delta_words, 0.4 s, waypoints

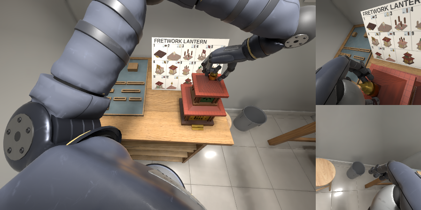R 512 237 155, 0 100 0, 58 0 82, 96, tips 15 -12 123, 21 106 124, 4 106 125, -13 107 122, -28 104 102. L 214 307 346, 0 100 1, 75 0 -66, 34, tips 15 -22 125, 24 -71 125, 7 -71 126, -10 -40 66, -21 -39 59. Base. Head 35 56. Camera 592, 0 83 56, 100 0 0

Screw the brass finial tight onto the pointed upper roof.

R left 1 up 1 away 1t500500500 L left 1 tipaway 0 close 12t500494500i500505500m500506500r500500499l501500499 B500500500 E499500
